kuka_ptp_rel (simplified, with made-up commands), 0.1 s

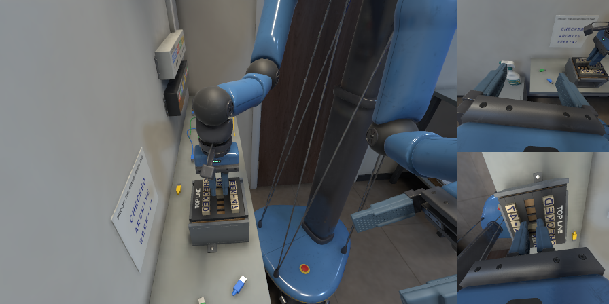R joints -41 30 74 0 -104 152, 483 131 141, 0 -1 -100, 93 -36 0, 17. L joints 67 2 119 67 -101 109, 402 456 292, 84 -33 -42, -43 -89 -16, 94. Torso joints 803. Base. Camera 620 514 552, -32 -74 -59, -91 42 -3

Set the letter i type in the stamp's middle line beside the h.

R: PTP_REL {A1 -0.09, A2 0.11, A3 -0.26, A4 -0.01, A5 0.15, A6 0.09}
R: GRIP(13.2)
